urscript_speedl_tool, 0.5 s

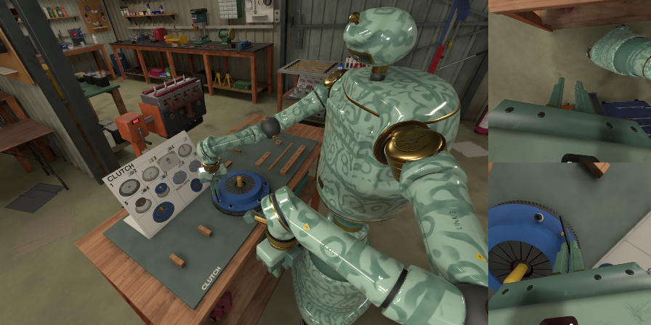R -169 661 699, -2 100 -10, -96 -4 -28, 5. L 51 542 293, 0 100 0, 78 0 62, 21. Base. Camera 750, -4 59 80, 100 7 0

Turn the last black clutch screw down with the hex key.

speedl(in_tool([-0.001, -0.004, -0.020, 0.01, 0.01, -0.10]), a=5) # right
rq_move(255) # right
speedl(in_tool([0.000, 0.000, 0.000, 0.00, 0.00, 0.00]), a=5) # left
rq_move(206) # left
set_base([0.000, 0.000, 0.000])
